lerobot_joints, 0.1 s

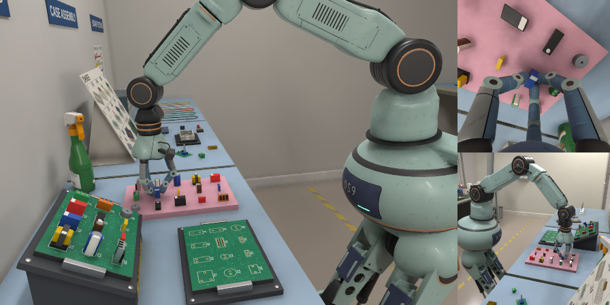R joints 17 49 80 3 44 -14, 551 -175 37, 0 0 -100, 100 -8 0, 13, tips 0 -17 146, 11 7 145, -11 7 145. Torso joints 287. Base. Camera 587 687 400, -25 -92 -31, -96 27 -3
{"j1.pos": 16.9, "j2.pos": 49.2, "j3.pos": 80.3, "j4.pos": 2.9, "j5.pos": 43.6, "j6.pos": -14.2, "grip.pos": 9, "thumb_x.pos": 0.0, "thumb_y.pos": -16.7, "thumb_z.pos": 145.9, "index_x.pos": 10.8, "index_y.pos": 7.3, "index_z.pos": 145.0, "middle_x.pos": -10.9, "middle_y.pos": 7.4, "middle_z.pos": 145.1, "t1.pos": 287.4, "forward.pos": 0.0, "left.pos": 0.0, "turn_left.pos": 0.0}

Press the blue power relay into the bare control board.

{"j1.pos": 16.9, "j2.pos": 49.1, "j3.pos": 80.3, "j4.pos": 2.9, "j5.pos": 43.6, "j6.pos": -14.2, "grip.pos": 0, "thumb_x.pos": 0.0, "thumb_y.pos": 6.5, "thumb_z.pos": 132.4, "index_x.pos": -12.2, "index_y.pos": -7.7, "index_z.pos": 128.0, "middle_x.pos": 12.5, "middle_y.pos": -7.4, "middle_z.pos": 126.9, "t1.pos": 287.4, "forward.pos": 0.0, "left.pos": -0.1, "turn_left.pos": 0.0}
